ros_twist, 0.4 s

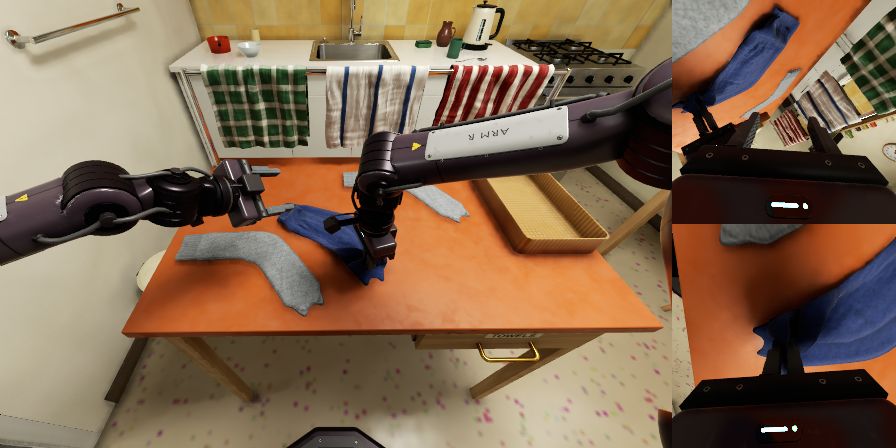R 491 -75 863, 0 0 -100, 95 31 0, 7. L 564 117 1014, 67 -57 -47, 72 37 59, 69. Base. Head 0 46. Camera 137 1 1358, 69 0 -72, 0 -100 0

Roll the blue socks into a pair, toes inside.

right_twist: {linear: {x: 0.013, y: -0.003, z: 0.054}, angular: {x: 0.00, y: 0.00, z: 0.05}}
right_gripper: {position: 0.007}
left_twist: {linear: {x: -0.020, y: -0.021, z: 0.018}, angular: {x: -0.60, y: 0.24, z: 0.29}}
left_gripper: {position: 0.069}
cmd_vel: {linear: {x: 0.000, y: 0.000}, angular: {z: 0.000}}
head: {pan: 0.00, tilt: 0.00}
